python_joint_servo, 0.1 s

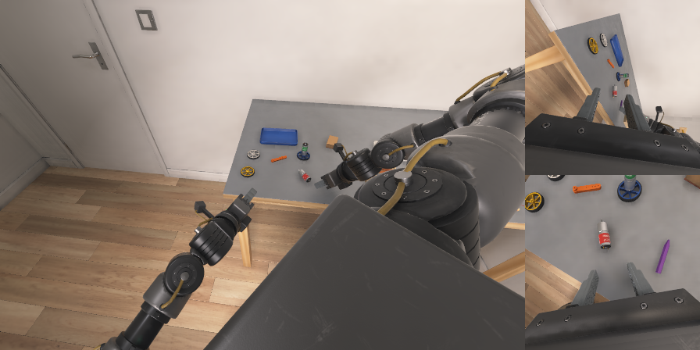R joints 58 103 -112 116 -6 -22 -81, 306 -617 58, 51 -13 -85, -25 -97 0, 52. L joints 35 -12 -75 83 -8 -34 -83, 416 -333 136, 35 -87 -35, -33 -46 83, 44. Torso joints 779. Camera 104 -59 675, 46 -51 -73, -74 -68 0
right.servo_j([1.014, 1.791, -1.946, 2.027, -0.102, -0.391, -1.407])
right.gripper.move(0.052)
left.servo_j([0.612, -0.212, -1.304, 1.455, -0.142, -0.600, -1.456])
left.gripper.move(0.044)
torso.move(0.779)

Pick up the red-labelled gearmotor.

right.servo_j([1.019, 1.782, -1.919, 2.019, -0.156, -0.387, -1.377])
right.gripper.move(0.042)
left.servo_j([0.613, -0.212, -1.304, 1.455, -0.143, -0.599, -1.456])
